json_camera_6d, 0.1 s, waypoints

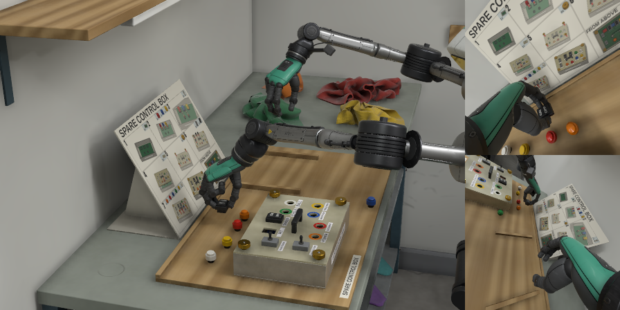R 144 -128 2154, 2 92 39, -77 26 -58, 37, tips 15 21 124, 23 72 125, 6 73 125, -10 40 66, -21 39 60. L -24 115 1877, 3 92 38, 97 7 -23, 24, tips 15 -27 124, 24 -66 125, 7 -66 125, -9 -40 59, -21 -40 53. Base. Camera 898, -2 -92 -38
{"right": {"position": [0.144, -0.128, 2.154], "rotation": [0.634, 0.288, -0.718, -0.773, 0.263, -0.577], "gripper": 0.037, "thumb": [0.015, 0.021, 0.124], "index": [0.023, 0.072, 0.125], "middle": [0.006, 0.073, 0.125], "ring": [-0.010, 0.040, 0.066], "little": [-0.021, 0.039, 0.060]}, "left": {"position": [-0.024, 0.115, 1.877], "rotation": [0.242, -0.377, 0.894, 0.970, 0.070, -0.233], "gripper": 0.024, "thumb": [0.015, -0.027, 0.124], "index": [0.024, -0.066, 0.125], "middle": [0.007, -0.066, 0.125], "ring": [-0.009, -0.040, 0.059], "little": [-0.021, -0.040, 0.053]}, "base": [0.000, 0.000, 0.000]}

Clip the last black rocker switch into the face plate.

{"right": {"position": [0.143, -0.127, 2.154], "rotation": [0.630, 0.290, -0.721, -0.776, 0.261, -0.573], "gripper": 0.037, "thumb": [0.015, 0.021, 0.124], "index": [0.023, 0.073, 0.125], "middle": [0.006, 0.073, 0.125], "ring": [-0.010, 0.040, 0.066], "little": [-0.021, 0.039, 0.059]}, "left": {"position": [0.000, 0.093, 1.921], "rotation": [0.664, -0.301, 0.685, 0.747, 0.237, -0.621], "gripper": 0.009, "thumb": [0.016, -0.038, 0.121], "index": [0.023, -0.061, 0.124], "middle": [0.006, -0.063, 0.124], "ring": [-0.010, -0.041, 0.056], "little": [-0.021, -0.040, 0.053]}, "base": [0.000, 0.000, 0.001]}
